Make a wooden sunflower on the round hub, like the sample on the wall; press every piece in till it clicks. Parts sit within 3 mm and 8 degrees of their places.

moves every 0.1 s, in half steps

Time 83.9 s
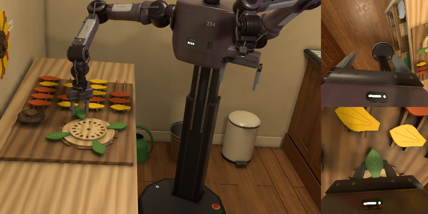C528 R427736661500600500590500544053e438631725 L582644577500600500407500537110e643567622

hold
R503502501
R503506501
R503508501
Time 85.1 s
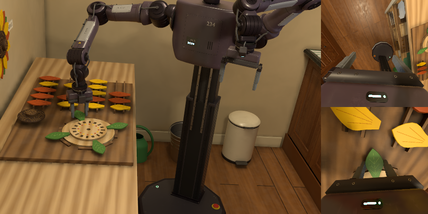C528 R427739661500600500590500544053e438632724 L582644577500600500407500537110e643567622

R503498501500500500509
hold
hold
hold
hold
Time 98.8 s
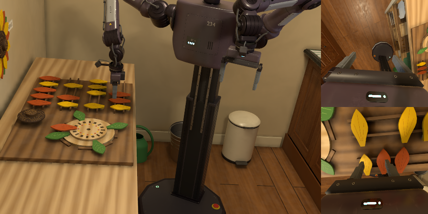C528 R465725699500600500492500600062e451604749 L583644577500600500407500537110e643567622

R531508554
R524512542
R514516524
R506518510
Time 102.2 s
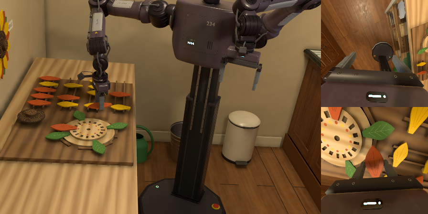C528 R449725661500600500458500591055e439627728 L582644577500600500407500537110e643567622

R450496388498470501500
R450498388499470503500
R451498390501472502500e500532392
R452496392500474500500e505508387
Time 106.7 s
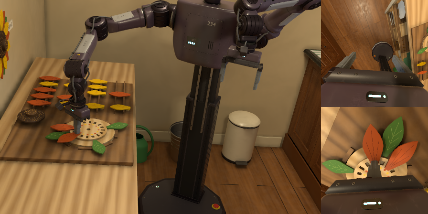C528 R433735617500600499425500566000e441639686 L583644577500600500407500537110e643567622

hold
hold
hold
hold
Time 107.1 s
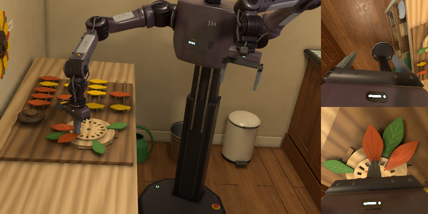C528 R433735617500600500425500566000e442639685 L583644577500600500407500537110e643567622

R501496506500502500540
R499464514500504500540
R487440542498514501540
R479440581498524501540
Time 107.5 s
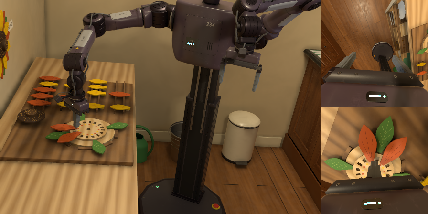C528 R431727623499600500430500571000e439636691 L582645575500600500407500537110e643567622

R474464607500528500540
R470488616499530498540
R467500616499532498540
R465502612502532499527
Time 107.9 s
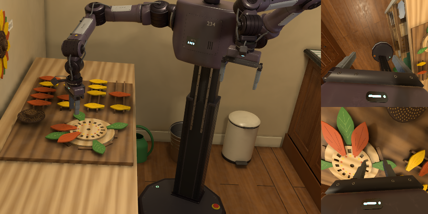C528 R423725649500600500449500586057e437631714 L583644577500600500407500537110e643567623

R466502609502532499500
R468500613500532500500
R468498617500532500500
R469498615500532500500
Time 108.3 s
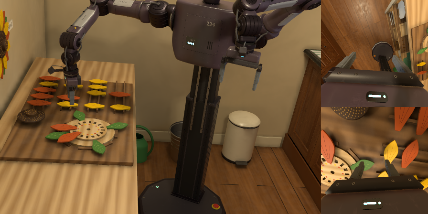C528 R415725673500600500472500596062e440623732 L582644577500600500407500537110e643567622

R471500606500530500500
R472500596500526500500e521476545
R475502586500522500500e520486539
R479502572500516500500e517490530
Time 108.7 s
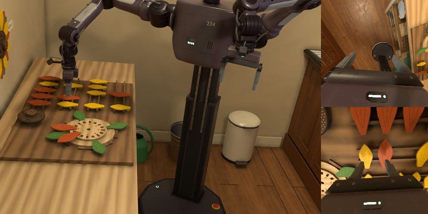C528 R408725693500600500490500600062e445617744 L582644577500600500407500537110e643567622

R484506557500510500500e510486513
R490512547e505494509
R495516528e499502498
R498516508
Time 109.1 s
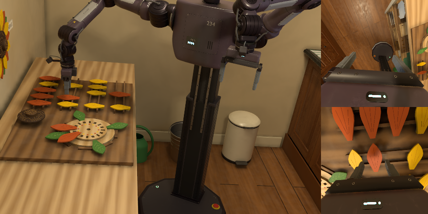C528 R405729702500600500493500600062e447615747 L582644577500600500407500537110e643567622

R505512504
hold
R503498501
hold
R503500501
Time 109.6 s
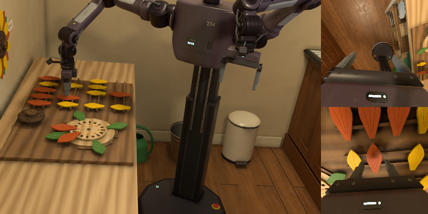C528 R405730702500600500493500600062e446615746 L582644577500600500407500537110e643567622

R502516499
R500530500
R499532498
R503528501
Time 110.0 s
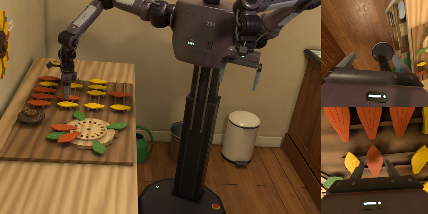C528 R405735701500600500493500600062e445617743 L582644577500600500407500537110e643567622

R503518501
R503508501
hold
hold
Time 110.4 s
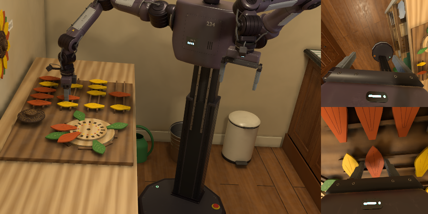C528 R405738701500600500493500600062e444618742 L582644577500600500407500537110e643567622

R503498501500500500481
hold
hold
hold
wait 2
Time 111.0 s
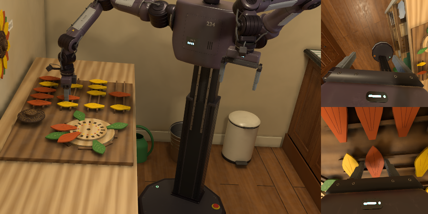C528 R405738701500600500493500600057e444618742 L582644577500600500407500537110e643567622

hold
hold
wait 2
R503472501
R506446494501498502500
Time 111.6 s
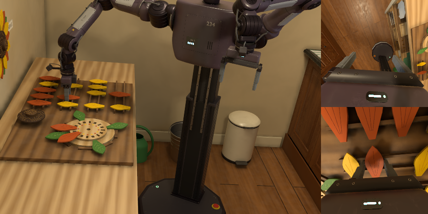C528 R405736701500600500493500600055e444617743 L582644577500600500407500537110e643567622

R519438464501488502500
R533446428500476500500
R540466401500462500500
R544488387500450500500
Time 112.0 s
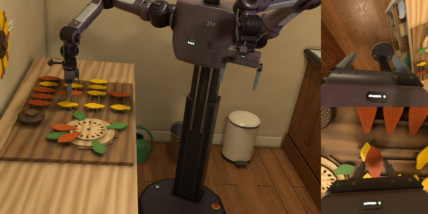C528 R411725687499600500475500597055e444617742 L583644577500600500407500537110e643567622

R547498384500444500500
R547498384500442500500
R548496385500442500500
R548496385500444500500
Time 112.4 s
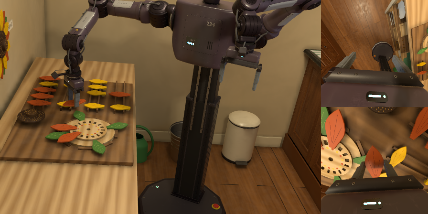C528 R421725661500600500436500577055e438626727 L582644576500600500407500537110e643567622

R548496385500444500500e484530403
R548496385500444500500e491526395
R547494384498444501500
R548498385500444500500
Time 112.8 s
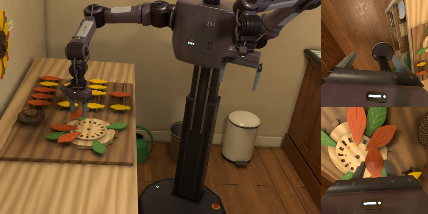C528 R432725636500600500410500543055e437632706 L582644576500600500407500537110e643567622

R546498386500444500500
R547498393498446501500e523502386
R542498405498454501500e527490395
R533500417499466503500e534500410
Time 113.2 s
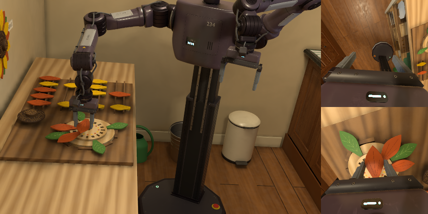C528 R441725612500600500400500504055e441633682 L582644576500600500407500537110e643567623

R525516440498478501500e532512427
R518532460500488500500
R510534481
R504530495
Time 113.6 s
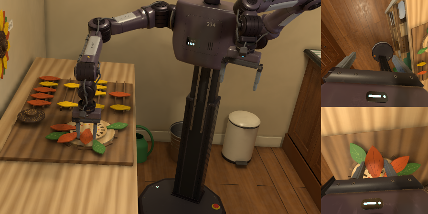C528 R446730601500600501400500493055e447636671 L583644576500600500407500537110e643568623

R499518503498500501500
R500504504
hold
hold
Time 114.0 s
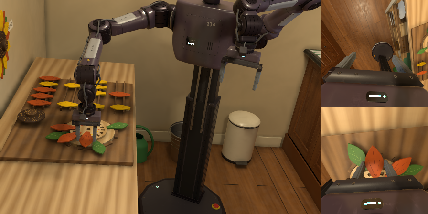C528 R445733601500600500400500493055e448637671 L583644577500600500407500537110e643568623

R504502502501500502500
R502506503504500502500
R502510503
R501510502
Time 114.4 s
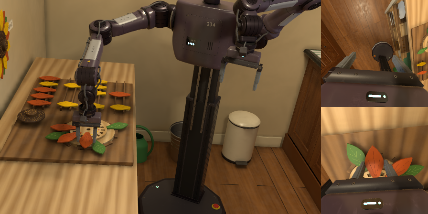C528 R445735602499600502400499493055e449638669 L583644576500600500407500537110e643568623

R502508503
R502506503
R501504502
hold
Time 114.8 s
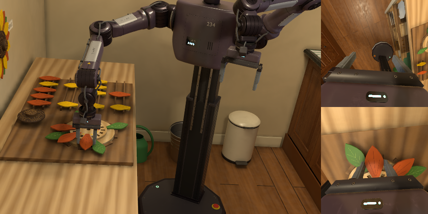C528 R445736602498600502400499493055e449639669 L583644577500600500407500537110e643568623

hold
hold
R501500502500500500510
R501500502500500500509
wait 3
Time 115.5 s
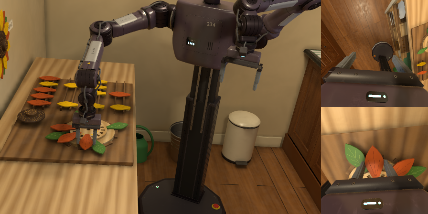C528 R445736602499600502400499493062e449639669 L583644577500600500407500537110e643568623

hold
R503488505
R502470508
R501464513498500501460
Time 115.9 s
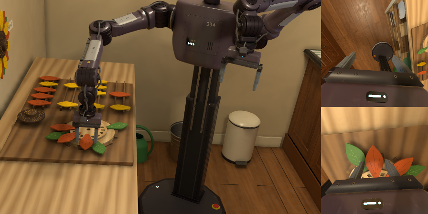C528 R445734602498600502400499493064e448637670 L583644576500600500407500537110e643568623

R500474525497500499460
R499486535499500498460
R499496539499500498465
R500502537
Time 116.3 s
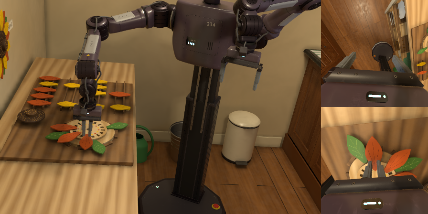C528 R445730608499600500400499493006e444636678 L583644577500600500407500537110e643568623

R502506531499500498500
R501508522
R499510514
R502514508
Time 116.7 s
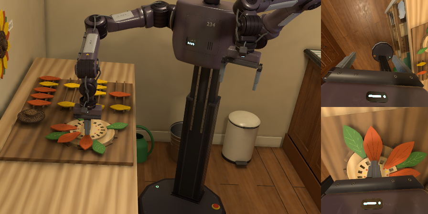C528 R444732613500600500400500493000e442636682 L583644577500600500407500537110e643568623

R503518505
R502522503
R501526502
R501532502
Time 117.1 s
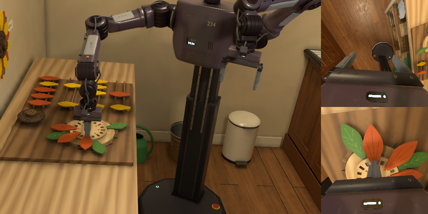C528 R445735614500600499400500493000e442637682 L583644577500600500407500537110e643567622

hold
hold
hold
hold
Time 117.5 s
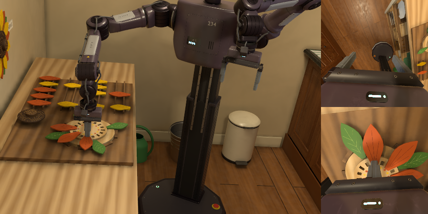C528 R445735614500600500400500493000e443638681 L583644577500600500407500537110e642568622

R499494505500502500540
R491460512500508500540
R462440535498528501540
R438444570498546501540
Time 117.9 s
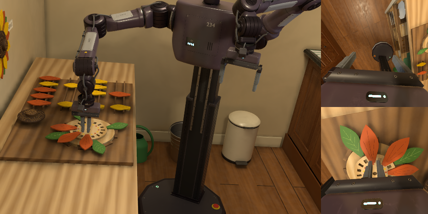C528 R441729616500600500400500503019e440635686 L582645575500600500407500537110e643568622

R422466590499558498540
R415488592499562498529
R410500588500562500500
R411502585500562500500
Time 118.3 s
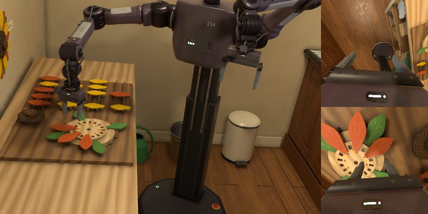C528 R421724636500600500412500547063e437632704 L583644577500600500407500537110e643568623

R412502584500562500500
R413500589500564500500
R414498591500564500500
R414498591501562502500
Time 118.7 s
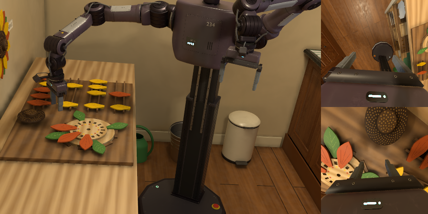C528 R401725654500600500445501583063e437630715 L582644576500600500407500537110e643568623

R418498586501558502500
R421498580500554500500
R431500569500546500500
R444502559501534502500
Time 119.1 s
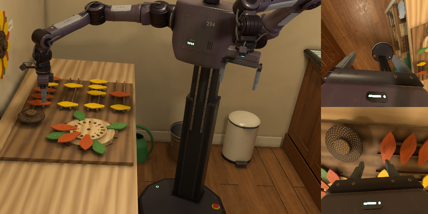C528 R383725672501600500483500599063e437630716 L582644577500600500407500537110e643568622

R456506548501520502500
R466510538500510500500
R481514523
R494518510501500502500
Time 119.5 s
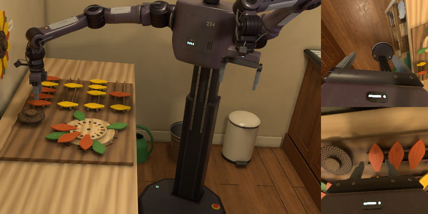C528 R374728680501600500493500600063e437633711 L582644577500600500407500537110e643568623

R502512503
hold
hold
hold
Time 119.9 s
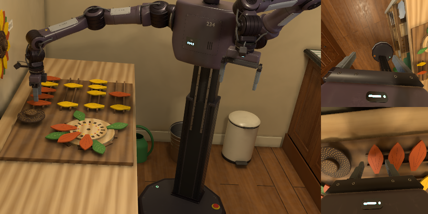C528 R374730680500600500493500600063e437634710 L582644577500600500407500537110e643568623

hold
hold
hold
R504496500
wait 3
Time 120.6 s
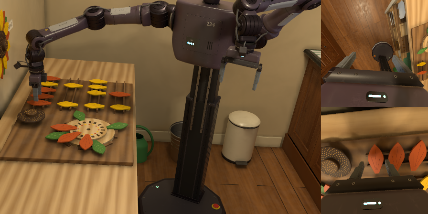C528 R374730680500600500493500600063e437634710 L582644577500600500407500537110e643568623

R507506505
R508514507e500500496
R506520506
R504522502
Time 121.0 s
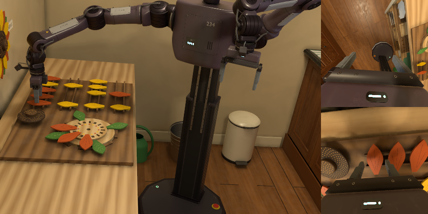C528 R374732681500600500493500600063e437634710 L582644577500600500407500537110e643568623

R504524502
R504520502
R504514502
R505508501
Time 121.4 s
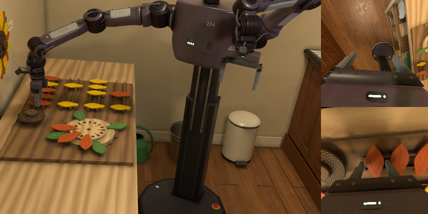C528 R375738681500600500493500600063e437637707 L582644576500600500407500537110e643568623

hold
hold
R503496501
R503496501500502500481
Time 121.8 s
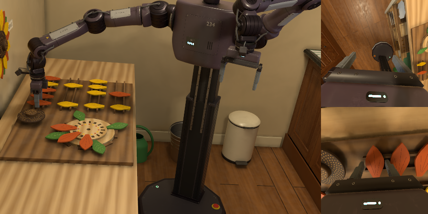C528 R375738681500600500493500600063e437637707 L582644577500600500407500537110e643568623

hold
hold
hold
hold
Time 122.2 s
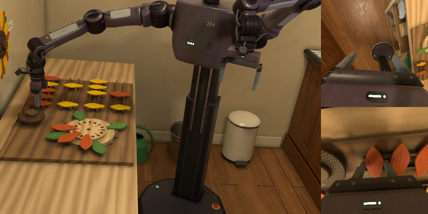C528 R374738681500600500494500600055e437637707 L582644577500600500407500537110e643568623

hold
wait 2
R505472501
R510448497498498501500
R533438481498486501500
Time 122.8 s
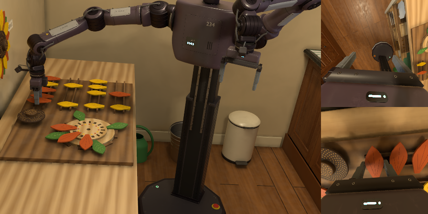C528 R375733680500600500493500600055e437634711 L582644576500600500407500537110e643568623

R561444461500472500500
R579464441502452499500
R590486428502434499500
R595496425500424500500
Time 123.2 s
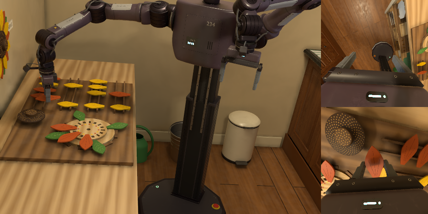C528 R391725668500600500459499591055e437628719 L583644577500600500407500537110e643568622

R596498427499422498500
R596498427499424498500
R595496428500424500500
R596496427500424500500
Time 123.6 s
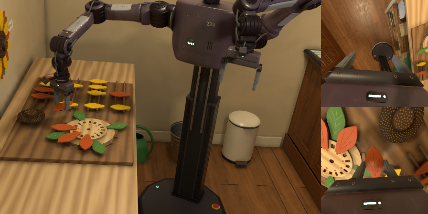C528 R411725652500600500415500552055e437629716 L582644577500600500407500537110e643568623

R596496427500424500500e496506449
R595496425499424498500
R595496425499424498500
R595498428500424500500
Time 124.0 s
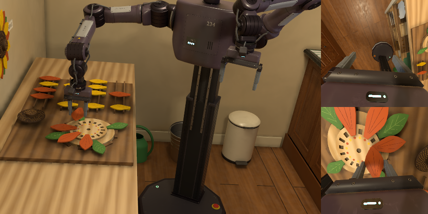C528 R433725636500600500400500496055e436631705 L582644576500600500407500537110e643567622

R595498428500424500500
R592496431500426500500
R587498434500432500500
R579502441500444500500e520498422
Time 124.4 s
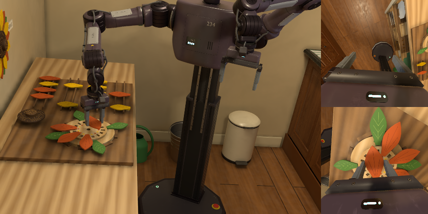C528 R453724620500600500418500443055e439634689 L582644576500600500407500537110e643567622

R567506448500456500500e522490425
R548516463500474500500e522500441
R533530477500488500500e520514459
R517534490e514518476
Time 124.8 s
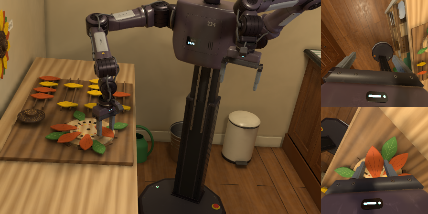C528 R464729611500600501433501426055e444634677 L583644576500600500407500537110e643567623

R506528499497498499500e507514489
R499516503
R499504503
hold
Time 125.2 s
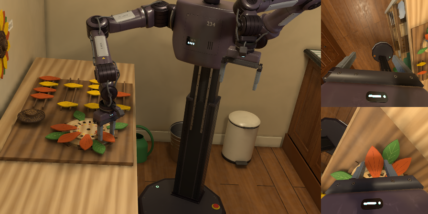C528 R465733611500600500434500425055e444635676 L583644577500600500407500537110e643567623

hold
hold
hold
R499498503
hold
